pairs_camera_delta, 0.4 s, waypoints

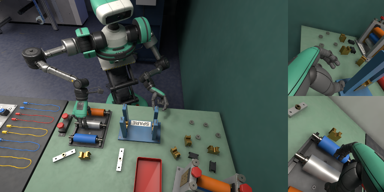R -325 139 855, -3 63 78, -8 78 -63, 66, tips 15 7 124, 24 88 126, 6 87 125, -10 40 66, -21 39 60. L 91 76 898, -8 99 -15, -100 -7 5, 37, tips 15 -21 124, 23 -73 125, 7 -73 125, -10 -40 66, -21 -39 60. Base. Camera 849, 1 -62 -78

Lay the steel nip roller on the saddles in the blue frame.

R: position x=+4 y=+21 z=+28 rotation rx=-0.3 ry=+0.3 rz=-0.2 grip=-1 thumb thumb_x=+0 thumb_y=+1 thumb_z=+0 index index_x=+0 index_y=-1 index_z=+0 middle middle_x=+0 middle_y=-1 middle_z=+0 ring ring_x=+0 ring_y=+0 ring_z=+0 little little_x=+0 little_y=+0 little_z=+0 | L: position x=+0 y=+0 z=+0 grip=-1 thumb thumb_x=+0 thumb_y=+0 thumb_z=+0 index index_x=+0 index_y=+0 index_z=+0 middle middle_x=+0 middle_y=+0 middle_z=+0 ring ring_x=+0 ring_y=+0 ring_z=+0 little little_x=+0 little_y=+0 little_z=+0 | base forward=+0 left=+0 turn_left=+0.0
